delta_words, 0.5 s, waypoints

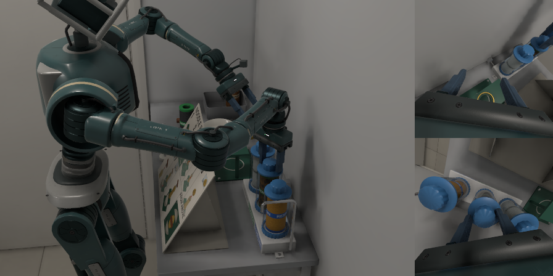R 180 864 1274, 0 100 -1, -67 1 74, 54. L 136 840 1570, 58 69 -43, -60 0 -80, 77. Base. Camera 1070, 0 52 85, 100 1 0

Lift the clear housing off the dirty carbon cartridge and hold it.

R up 1 cw 67 tipright 1 L right 0 tipaway 0 B499500500
